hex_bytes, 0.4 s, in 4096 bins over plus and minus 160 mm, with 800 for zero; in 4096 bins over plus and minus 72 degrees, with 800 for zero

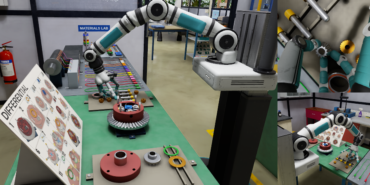R -142 490 1180, 41 91 2, -91 41 -5, 30, tips 0 -23 146, 111 -36 131, 13 18 146, -14 19 147, -109 -36 132. Base. Camera 513, 1 37 93, 100 -2 0

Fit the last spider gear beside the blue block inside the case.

7FA7DB79E800800800E828008008007AE81B84780080080080080080085181A837800800800
